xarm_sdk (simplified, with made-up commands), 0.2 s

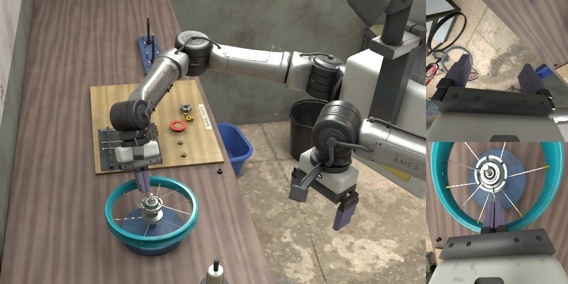R 612 -286 949, 15 50 -85, 96 -29 0, 0. L 500 136 1140, 0 0 -100, 0 -100 0, 94. Base. Camera 1157 561 1830, -54 -60 -60, -77 64 5
right.set_servo_cartesian([612.3, -285.5, 948.9, -179.9, -31.6, 73.0])
right.set_gripper_position(3)
left.set_servo_cartesian([499.6, 135.6, 1139.6, 180.0, 0.0, 0.0])
left.set_gripper_position(850)
base.move(0.0, 0.0, 0.0)

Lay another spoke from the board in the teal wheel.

right.set_servo_cartesian([612.9, -284.9, 948.0, -179.9, -31.3, 72.9])
right.set_gripper_position(104)
left.set_servo_cartesian([499.7, 135.8, 1139.8, 180.0, 0.0, 0.0])
